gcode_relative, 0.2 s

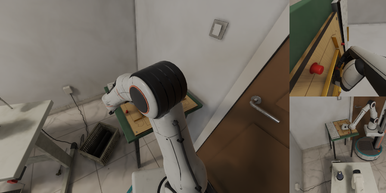R 597 62 824, -2 -78 -63, 100 -2 -1, 0, tips 25 51 154, 26 80 156, 9 61 101, -14 57 90, -30 56 81. Base. Head -8 45. Camera 22 146 1459, 70 -10 -71, -14 -99 0

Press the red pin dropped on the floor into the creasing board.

G91 G1 X0.0 Y0.0 Z4.0 A0.0 B0.0 C0.0 S0.4
M100 (thumb) 0.2 1.4 -0.3
M100 (middle) 0.1 0.3 -4.1
M100 (ring) 0.1 0.5 -3.7
M100 (little) 0.5 0.6 -1.9
